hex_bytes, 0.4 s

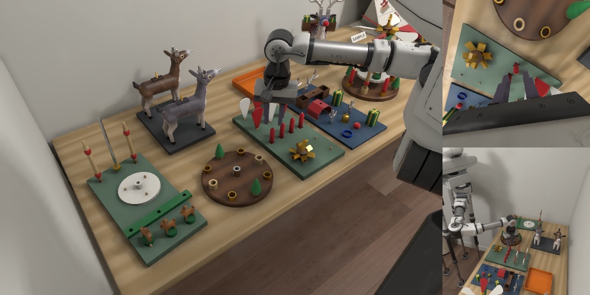R 126 575 740, 0 100 0, -98 0 19, 28. Base. Camera 679, -3 67 74, 100 4 0

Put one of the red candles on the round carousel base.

7FD7FB9267F27E8800BF3800800800
